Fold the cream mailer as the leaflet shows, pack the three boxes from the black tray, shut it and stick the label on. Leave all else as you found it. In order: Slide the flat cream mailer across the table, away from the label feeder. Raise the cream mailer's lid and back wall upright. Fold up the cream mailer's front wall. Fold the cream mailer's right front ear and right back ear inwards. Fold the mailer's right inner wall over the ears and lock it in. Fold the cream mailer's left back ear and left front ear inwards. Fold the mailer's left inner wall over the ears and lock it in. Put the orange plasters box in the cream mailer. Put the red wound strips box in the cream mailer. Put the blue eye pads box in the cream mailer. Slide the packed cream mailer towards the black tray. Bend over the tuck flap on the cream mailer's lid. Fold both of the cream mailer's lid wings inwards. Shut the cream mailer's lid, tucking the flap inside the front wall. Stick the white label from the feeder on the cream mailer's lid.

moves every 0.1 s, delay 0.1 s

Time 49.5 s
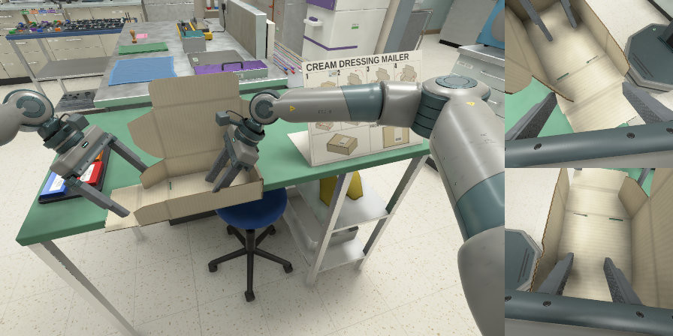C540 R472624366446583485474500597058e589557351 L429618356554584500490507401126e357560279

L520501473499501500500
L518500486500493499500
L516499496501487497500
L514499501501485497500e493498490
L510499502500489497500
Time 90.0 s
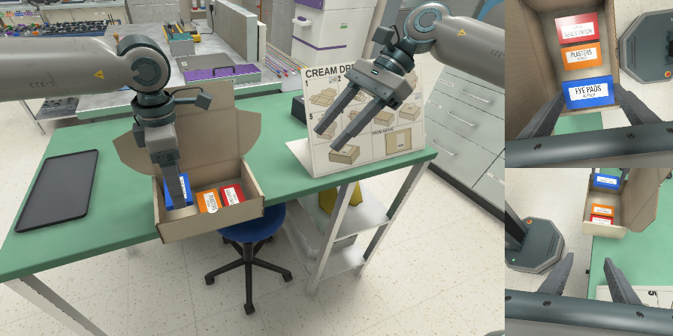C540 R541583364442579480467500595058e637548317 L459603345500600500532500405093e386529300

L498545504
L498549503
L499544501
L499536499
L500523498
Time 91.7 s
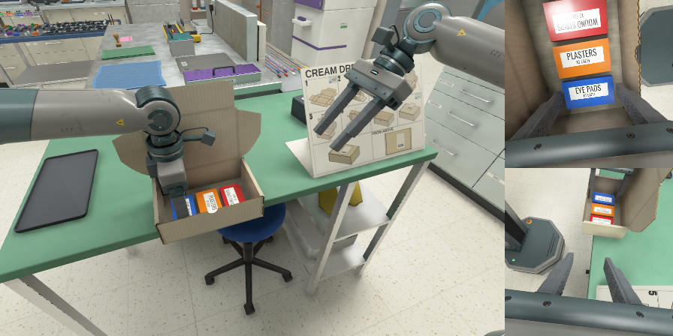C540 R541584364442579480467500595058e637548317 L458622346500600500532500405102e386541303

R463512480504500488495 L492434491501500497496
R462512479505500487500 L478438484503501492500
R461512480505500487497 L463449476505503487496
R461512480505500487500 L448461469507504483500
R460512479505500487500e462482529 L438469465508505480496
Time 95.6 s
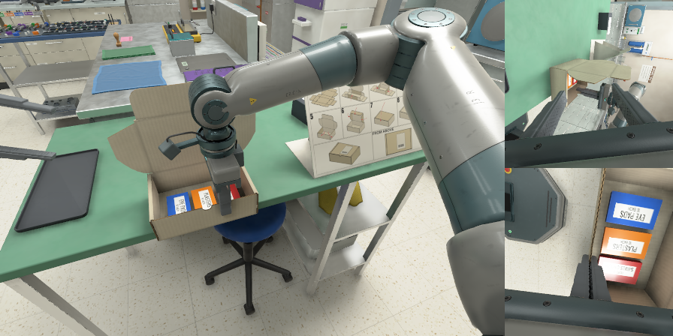C540 R484616341501600500467501594002e567532353 L398573356592533522524410536087e344554257

R469500519 L488491519482480486500
R468500519 L488492519481480486500
R468500519501499502500 L487492519481480486500
R468500519 L487492520481481487500e498497493
R470499518 L490492520483482487500e499495495
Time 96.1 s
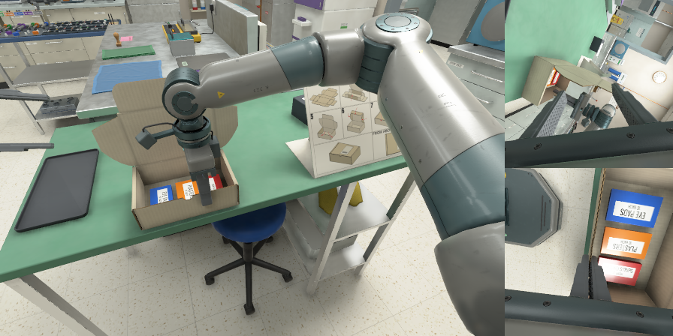C540 R472616348501600499467501594003e556534354 L393570364589524538495420560087e343555253

R478500514e477501499 L509494520488487491500
Re486501499 L529497519494492496497
R495501504 L547496520499497499500
L556498520502499501496
R501502499 L559498520503500502500
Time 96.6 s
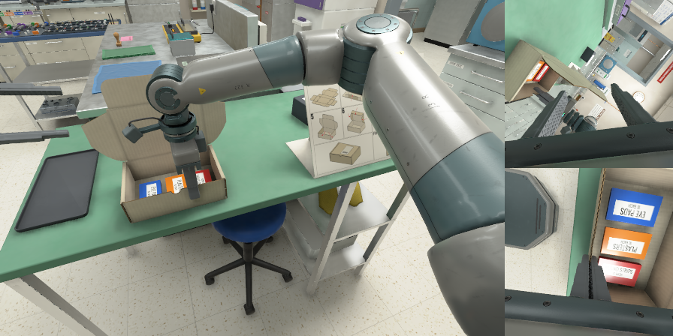C540 R465616352500600500466500594002e549534353 L400569372585521547480429568081e343552254

L559499520503500502500
R501503499 L559499520503500502500
L556499518505501503496
L543499511512503507500
L527499503521505512490
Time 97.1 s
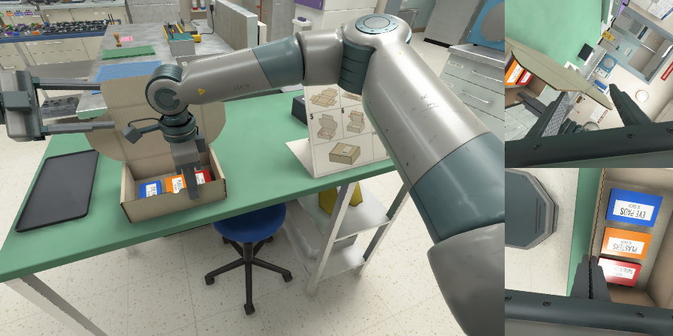C540 R464616352500600500466500594002e548534353 L421569380585521548482426564078e347551263

L513499496528507515500
L507498492532508517495
L505498490533508518500
L505499488534508519496
L505501488534508519500
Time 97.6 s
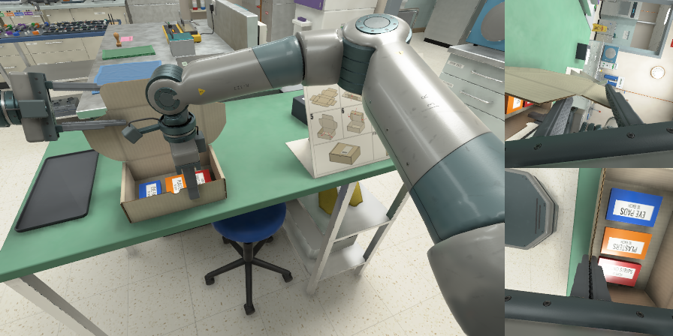C540 R464616352500600500466500594002e548534353 L427569378585521548504406534060e347555264

R501503499500500500500 L504502489535508520494
L504503490535507520500
L503505491535507520492
L503507492535508519500
L502510493535508520486
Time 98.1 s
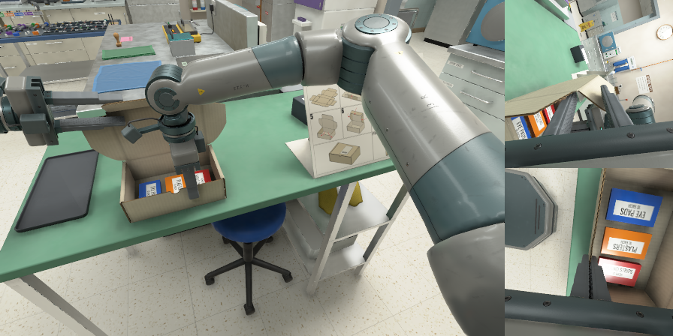C540 R464616353500600500467500594002e548534354 L428570374585521548529405490046e346561261

L501511495535508520500
L501511495533508519500
L501509497524506514500e501512500
L500507498514503509500
hold
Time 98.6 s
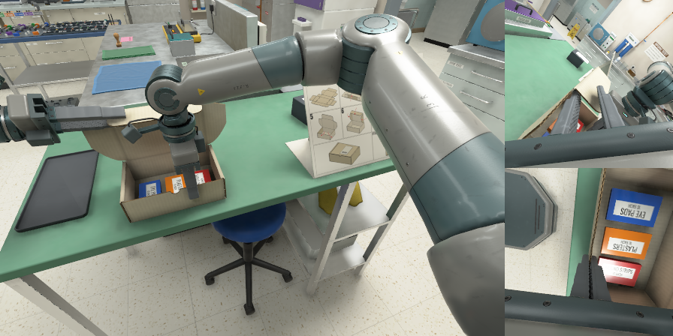C540 R464616353500600500467500594002e548534354 L429572372585520548545426450032e345568259

hold
hold
hold
L499501500491498496500
L498498501482496491508
L497496501474494487500
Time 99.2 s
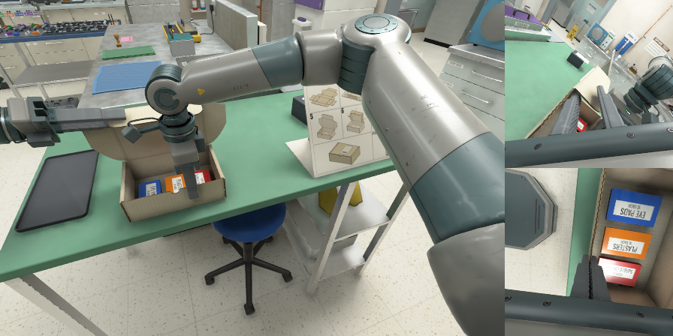C540 R464616353500600500467500594002e548534354 L429573372585519549546428448031e345568259

L497493501471493485506
L495492500470493484500
L493493500471493484506
L489492499471493484500
L487493499471493484507
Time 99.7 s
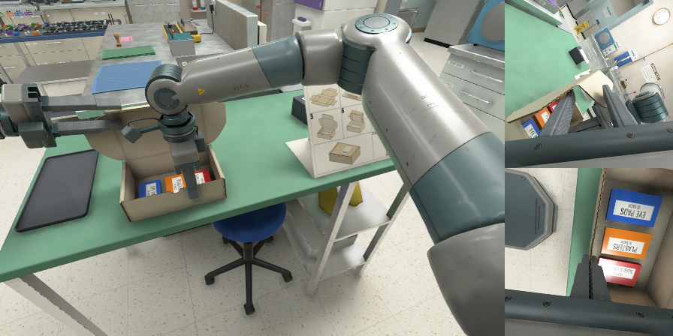C540 R464616353500600500467500594002e548534353 L427571372585520548533407481052e345563258

L485492498471493484500
R502503499500500500510 L481493497472493484506
R502501499500500500504 L464494491478495488500
R502494499500500500509e500500500 L445495483484496491500e491494477
R502481499e501494499 L429495474490498495500e487496470
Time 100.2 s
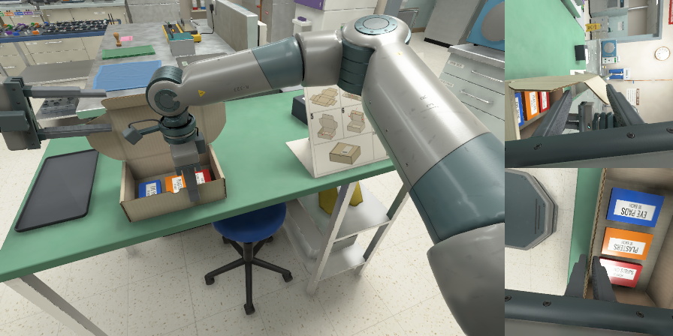C540 R464617352500600500467500594012e548535353 L420568371585520548513403519065e343559256

R502469499500499500511e502487497 L424495471e490497472
R506460502500500501500e507482496 L439495476500505504500
R511455506499500502503e515479495 L460495483506512511500
R522457513499500503500e527483496 L484496492512521518500
R532462520498500504500 L501498498516526524497
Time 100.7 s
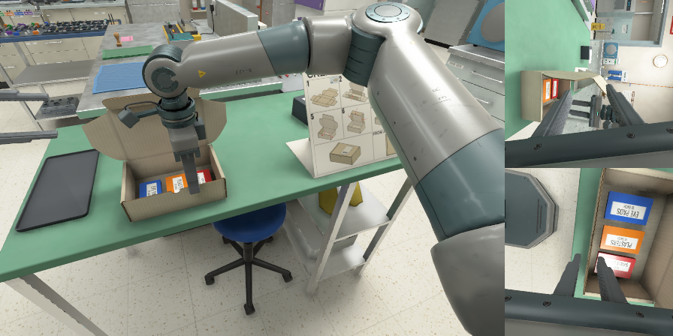C540 R466606353500600500466500594031e551530353 L396567363586523545512404526065e341557247

R539466524498500505500 L510500501519530527500
R542469527498500506504 L514501503520531528496
R544470527498500506500 L513501503520531529500
R544470527498500506500 L512501503520531529500
R544470528498500506500 L511501503520531529500
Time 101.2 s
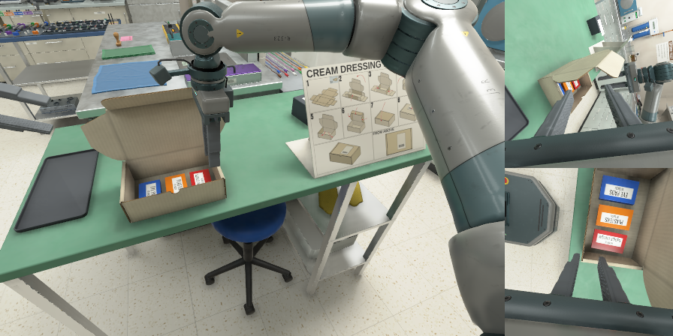C540 R479593361493600498466500594035e568526350 L396567363587544521546412492060e348550265

R543470528497500506504 L511501504520531528495
R535471531497500506500e530500493 L510502505520531528500
R523472534498500506500 L509502506520531528497
R506473538498500506500 L508501507520531529500
R491474542499500505503 L506500507520530529500
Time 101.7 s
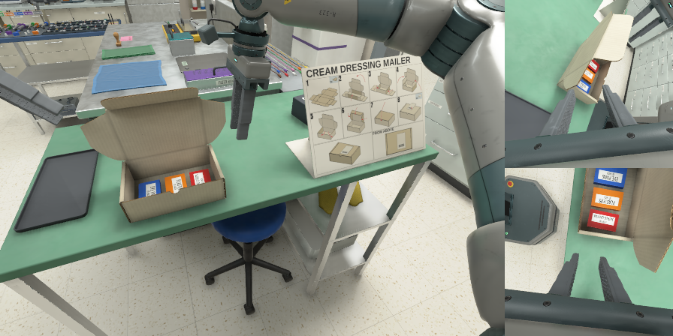C540 R493582373485599494466501594039e582526348 L400568365571571504562441449052e359540279

R480475545499500505500 L506499508520530529500
R475476547499500504503 L505499509520530529493e519474511
R472476547499500504500 L505499509520531529500e516475507
R473477545499500504500 L506498510519530527500
R480483532 L504498507514522520500
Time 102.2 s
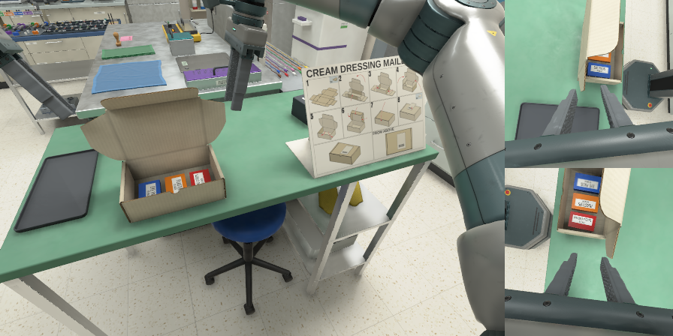C540 R487573390478597491466501594045e571526350 L402569368540592503549482415045e367530284

R488490518
R495495507
hold
hold
hold
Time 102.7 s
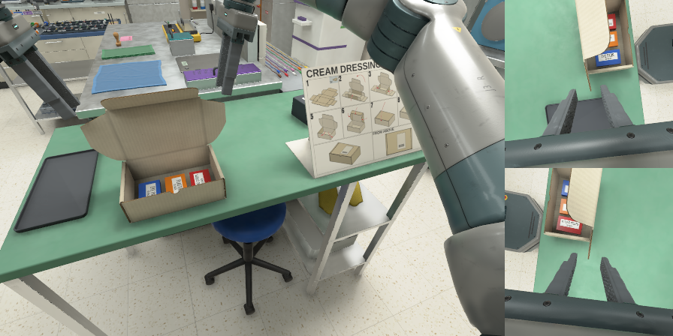C540 R482569399476597491466501594045e561525350 L403568370525596509534500406045e369526284

L501499499
hold
R501500498
L500500498
hold
R501499498
hold
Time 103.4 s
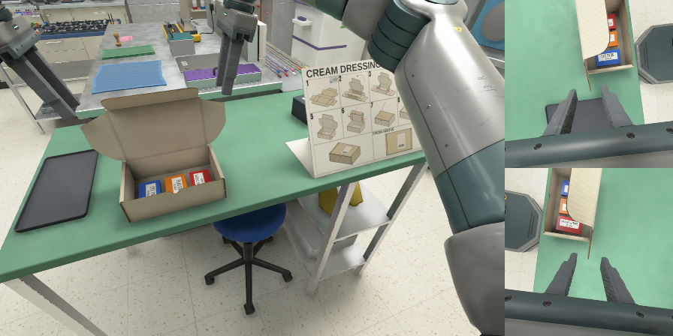C540 R482569399476597491466500594045e561525350 L403569370525596509534500406045e369526284

L501499499
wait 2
R497513498501500501497 L504513501501500501497
R494527497 L507527502
R491540496502500501494 L510540503502500501493
R490543496 L511542504
R492533496 L509532503
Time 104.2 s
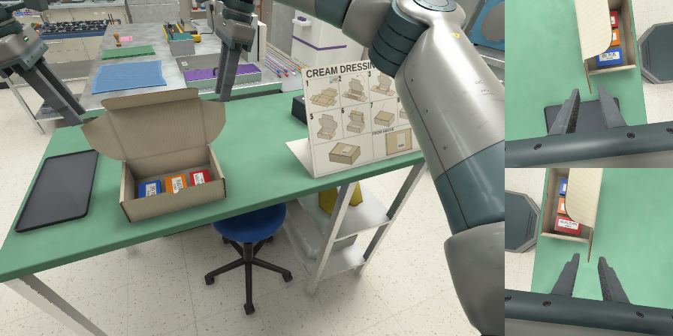C540 R480575398475597492466499594036e562528351 L404575371524597509534501406035e367529284

hold
hold
R500501498500500500487 L501501498500500500487
hold
R500499499500500500477 L501499499500500500478
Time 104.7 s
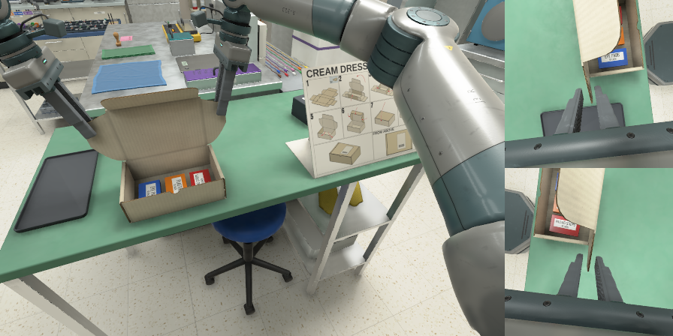C540 R478583397475597493466498594023e563532352 L407583372524597510534502406022e366533284

hold
hold
hold
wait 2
R500499495500511500500 L504499495500490500500
R501499490500522501500e515493497 L506499492500479499500
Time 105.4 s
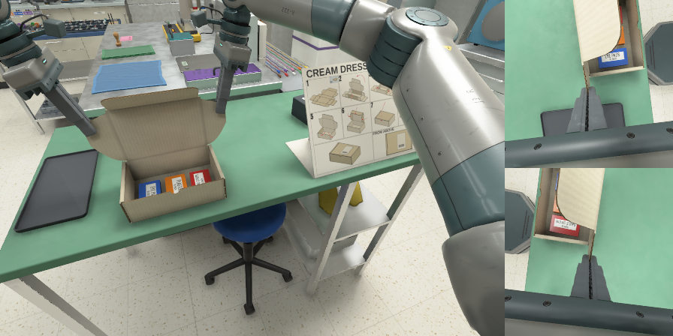C540 R478583397475597492466499594002e563532352 L406583372524597511534502406001e366533284

R501499486501531501500 L508499489500470499500
R501499484500535501500 L510499487500465499500
R499499484500537500500 L511499488500464499500e493489487
R498499484499537500500 L512499489499463499500e498485491
R497499485499537500500 L513499490499463499500
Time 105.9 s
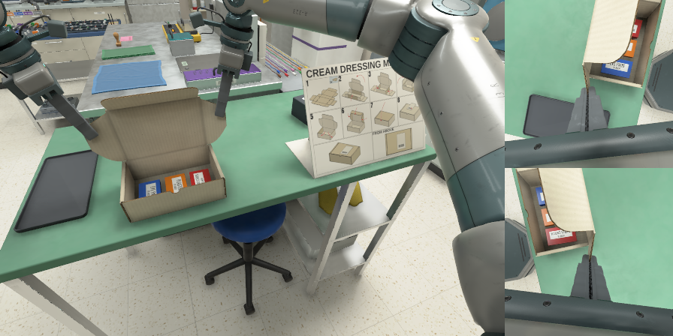C540 R479583393474596503506498600002e570528351 L408583368518596520567502426001e362531278

R496499485499537500500 L514499491499463499500
R494499485499537500500 L515499492499463499500
R493499485500537500500 L516499493499463499500
R492500486500537500500 L516500494500463499500
R492500486501537501500 L517500495501463499500
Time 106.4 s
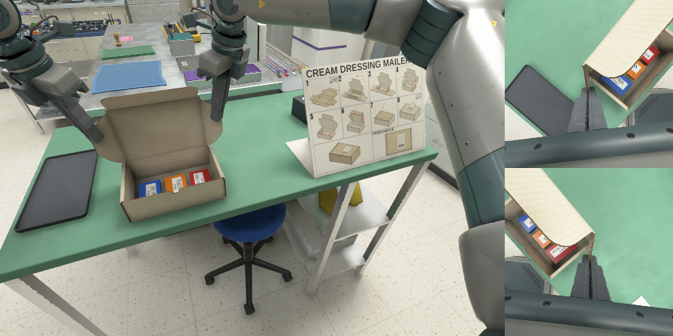C540 R477583388478597514552500585002e572523349 L413583366508596525594501467001e362524276

R491500486502537502500e483480494 L517500495502463500500
R490501486503537502500 L517501496503464500500
R490501486504536503500 L517501496505464500500e518482510
R491503485506534504500 L517503495507466500500e517483509
R494507482512528507500 L516507490514471502500
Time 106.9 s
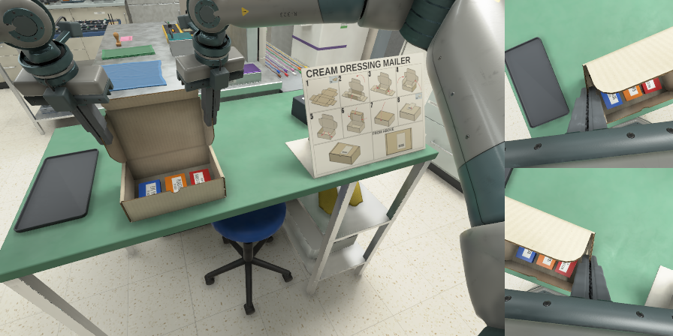C540 R473584384485595526586499551002e567515346 L419584364495595530599501514001e367518278

R499511479519521509500 L515511485521478504500
R504516477526513511500 L513517479527487507500
R508521476530506512500 L510521477530495509500
R509524477532502512500 L509524477532499511500
R508525478531500511500 L508525478531500511500
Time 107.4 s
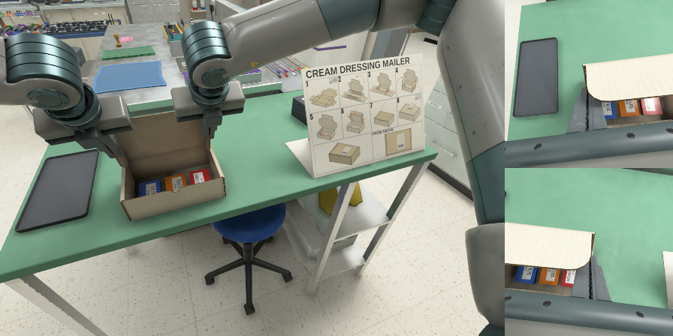C540 R473589377481581556595501531002e567509344 L424589359479581555593499536001e369514278

R505518483523500509500 L507518484524500507500e504519515
Re487511506
L503503495
L502500497
hold
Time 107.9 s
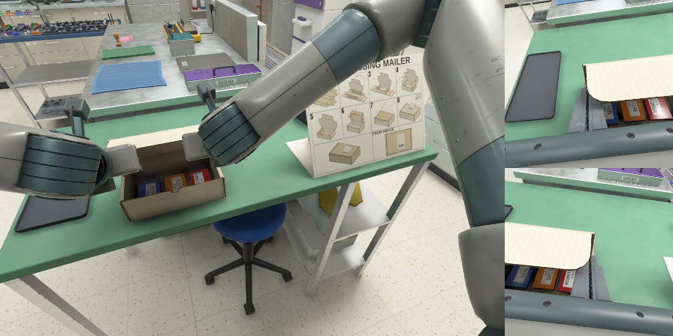C540 R475595372474563573595502531002e564514346 L425595354473563573593498536001e369519281

hold
L501500499500500500510
L501500499500500500508
hold
hold
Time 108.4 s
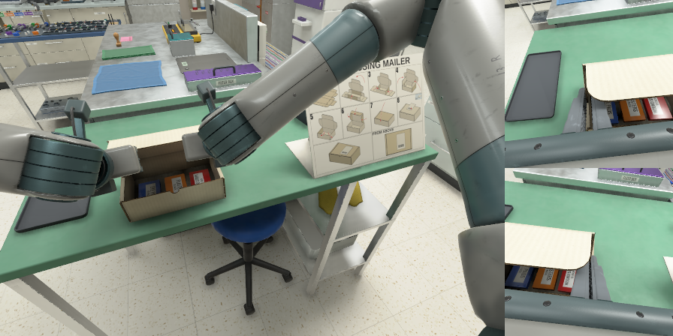C540 R475595372475563573595502531002e564513346 L425595354473563573593498536009e369519281

L501496496500501500504
L505486483500502500500
L506475470499505500500
L500475467496514500500e473485456
R501499499501501500500 L489481471493523500500e454495433
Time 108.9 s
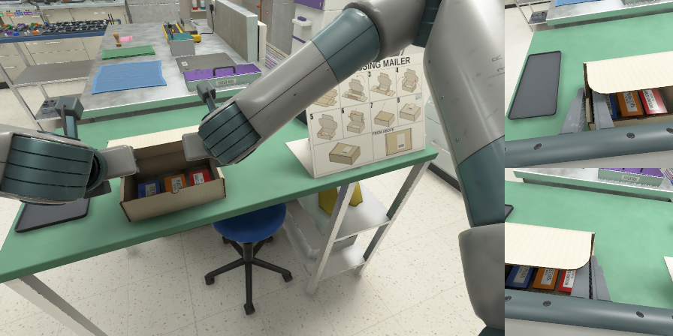C540 R475595371474564573595502532002e564513346 L427591349475563573594498533013e368517279

L480490479490530501500e444506420
L477493484489534501505e448511418
L482490490488535504500e465502432
L489484495486534508513e484490453
L497477499485533512500e502478476
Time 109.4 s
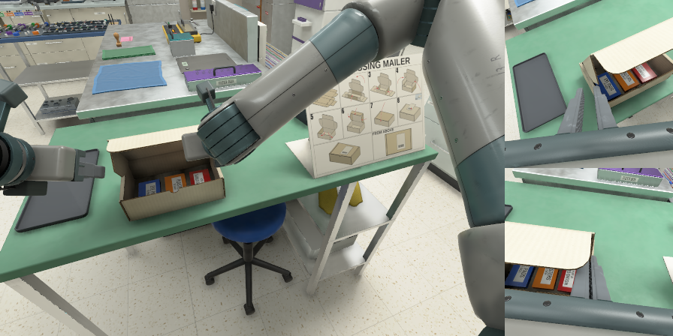C540 R475595372475563573595502531002e564513346 L420587342501573568600503495027e352517253

L503472502484532515508e513472495
L506470504484532517500e520470509
L507469504483531517508
L507469503483531518500
L508469503483531518506
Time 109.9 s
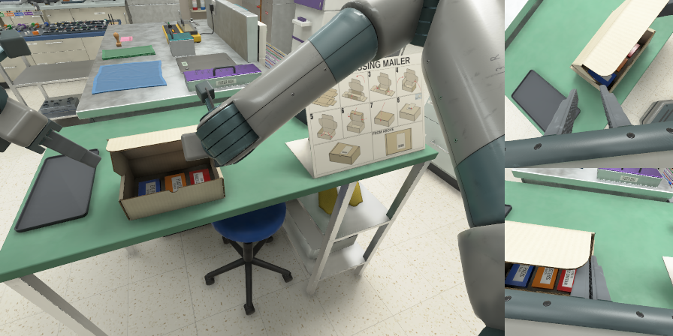C540 R475595372475563573595501531002e563513346 L420577343509587549587517454042e355507249

L515473507484531518500
L525478513485530518504
L540486522487529518500e555481559
L552493529489528517500e565483565
L557500531491525516500
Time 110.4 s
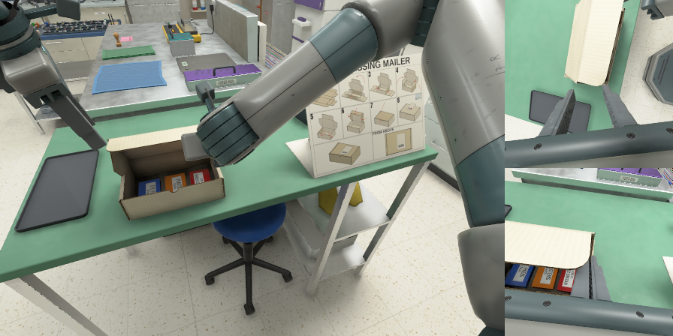C540 R475595372476563573595501531002e563513346 L427568348502596527557521421052e368499263

L554506529493522514500
L539513521495515510500
L524519512497509506500
L511519505500504503500
R499499498500500501510 L504516500502502501500
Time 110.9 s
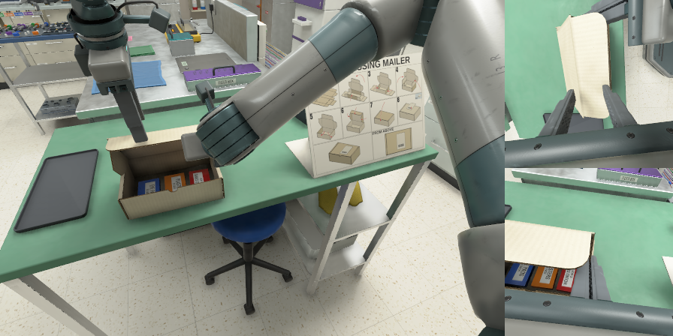C540 R475595372475563573595501531002e563513346 L443572357493598519534520408052e389496282

R499499499500500501508 L502513497503501501500
R501497496500499501512 L502511495503500500500
R508486484500497500500 L501508495502500500503
R515475473499494499500e524481488 L501504497502500500503
R523473475497485497500e553482483
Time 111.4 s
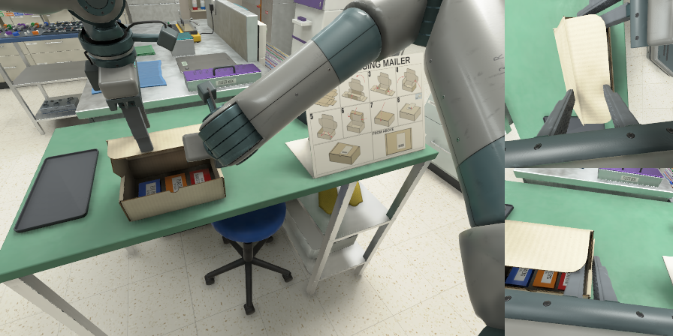C540 R476593370474563573595502532014e564513346 L445577357492597522533523408055e389498283

R528481485494476495500e580492479
R530491500491470495500e595505477
R528499511487470496497e591512476
R520503522481477500500e567511479
R511504532474487503500e542518491
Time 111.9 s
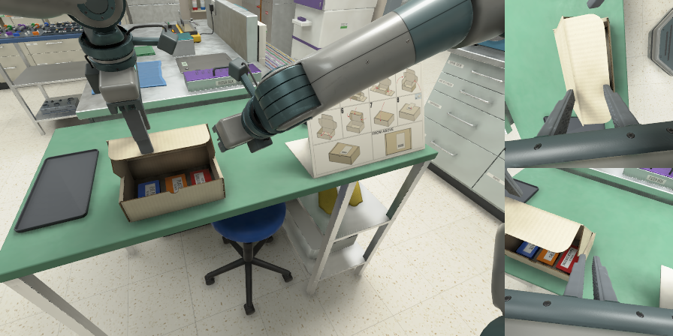C540 R486589367458572555581501559010e590510338 L444577357492597523532524408055e388498283

R502505541469497505500e519530506
R496505546464503506496e500539519
R493507548462506506500
R490508547461507506495
R480510542463507504500
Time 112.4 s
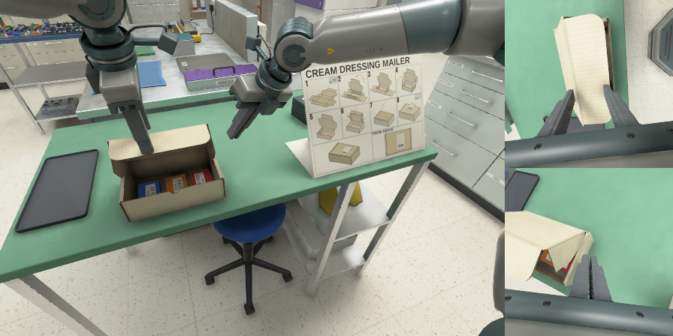C540 R487592384452586520578531554000e599520339 L444577357492597523532524408055e388498283

R468514537466506502500
R454520529471504499500
R443525523475503497500
R436528515479502495500
R435529509483501495500
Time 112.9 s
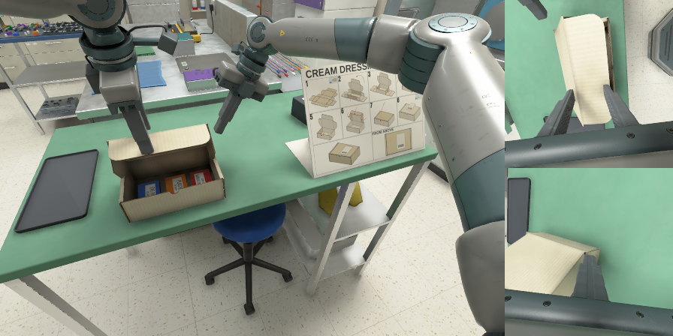C540 R473599397452587486581550531000e575534351 L445577356492597523532524408055e388498283

R434529501487501495500
R432531489491500496500
R431532479
R432532470498500499500
R442529468
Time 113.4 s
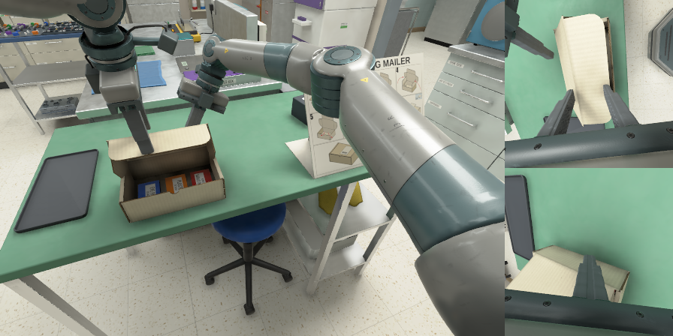C540 R448611396457586472584550523000e540546354 L445577356492597523532524408055e389498283

R457523468500501500500
R474515474
R487507483
hold
R499500496
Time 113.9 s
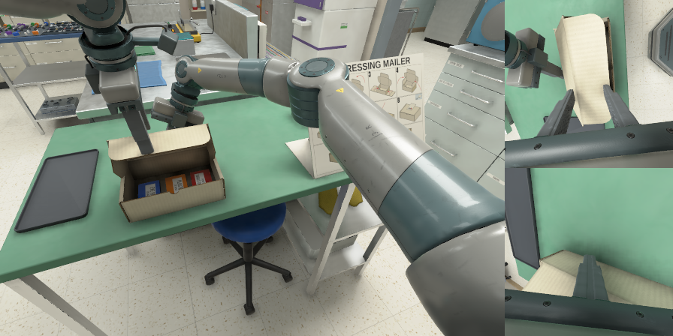C540 R434618386457586472584549523000e530550353 L445577356492597523532524409055e389498283

hold
hold
hold
L501510497503500501500
L501520496505500502500
L501529497508500503500e500504503
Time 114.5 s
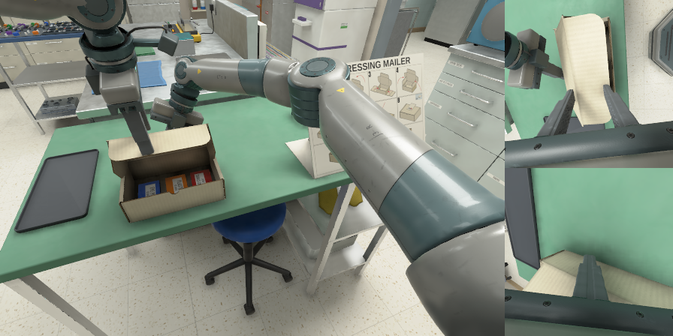C540 R434618386457586472584549523000e530550353 L445579356492597524532525409055e389498283

L500533499509500503500e502505505
L499534502509500504500
L498535505509500504500
L498535506510500504500
L498535506510500503500
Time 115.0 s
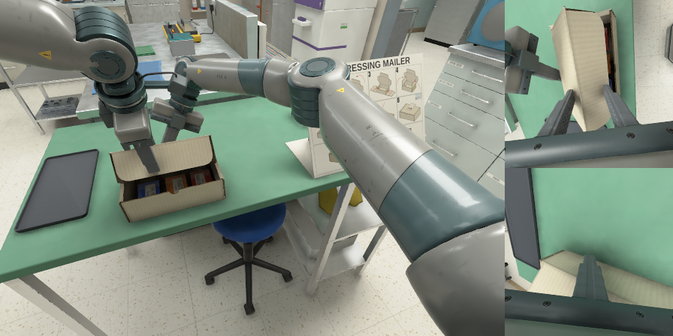C540 R434618386457586472584549523000e530550353 L444591357488593534531537412055e389499284

L500534501509500503500
L501533497507500502497
L502525496505500502500e505510510
Re494500499 L501516497501500500496e503507507
L500507498493500498500
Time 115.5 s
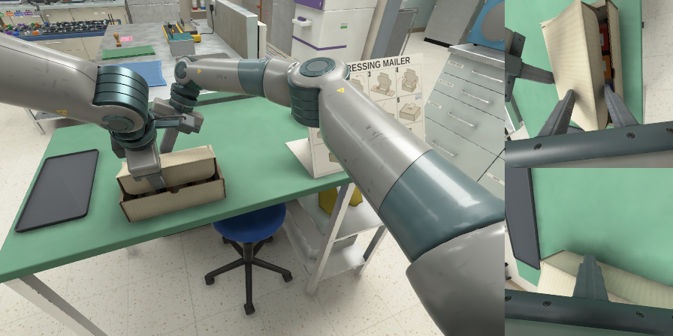C540 R434618386457586472584549522000e530550353 L445602357485588544529547417053e390502288

L500500498484500495507
L501498495478500492500
L503496491475499490517
L506498485474500490500
L508500481475500490520
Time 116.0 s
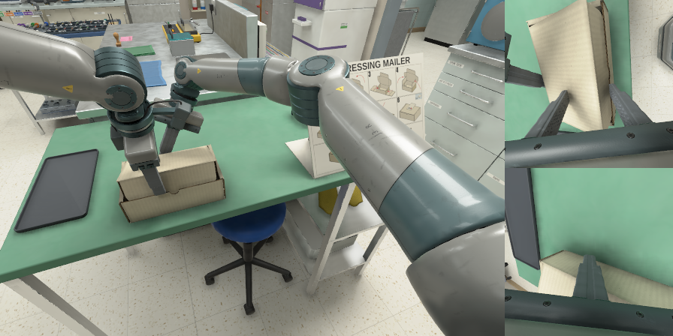C540 R434619386457586472584549522000e530549353 L445603355491597524532526409078e389505289

L508507481479500492500
L507512487484500494500
L504519491
L503521495
L502516497
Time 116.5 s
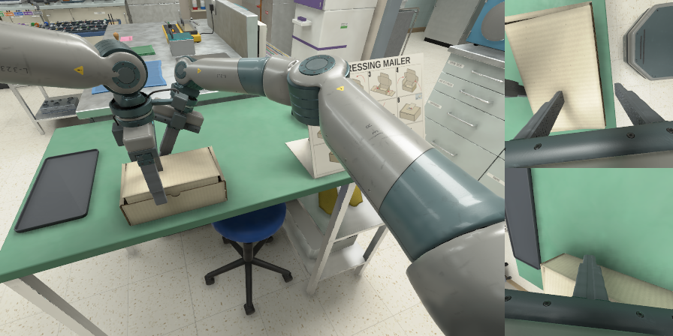C540 R434618386457586472584549522000e530549353 L447606350499600502534502406098e388513293

hold
hold
L501504498
hold
hold
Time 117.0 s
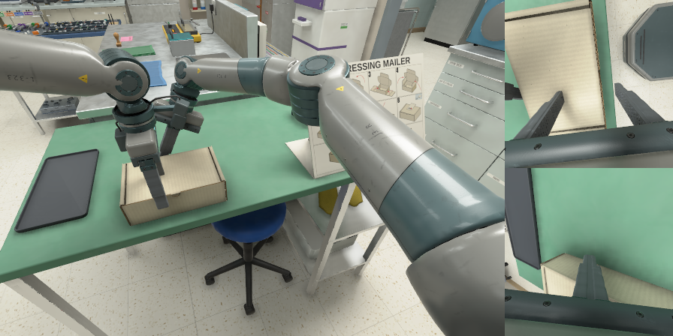C540 R434618386457586472584549523000e530549353 L447609350499600502534502406098e388515294

R519485512 L501486499498500499500
R538471525 L501469501497499498500e502491496
R556457532 L502459505496495495500e500491495
R565450528500499500500 L504459508495490491495e497495495
R569448519501499499500 L505470510493485487500
R570449510502499497500 L506479513492481483494
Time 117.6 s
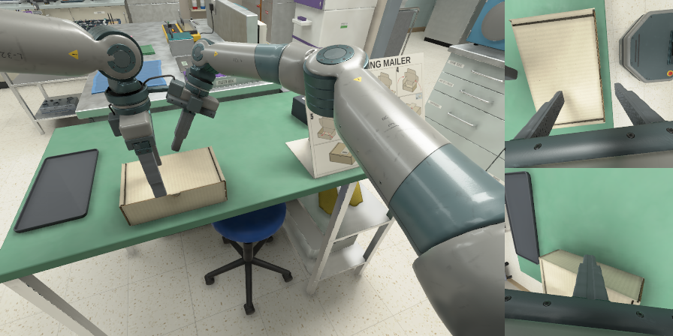C540 R447608393457586472584550523000e538544354 L447599351503600499537497407092e387512292

R570453496504499494500 L506485514491478481500
R571457483506499491510 L507487515491477480494
R572460470508499489509 L507487515491476480500
R573461463509499487506e565451479 L507487515491476480494
R573462459510498486500 L507487516491476480500
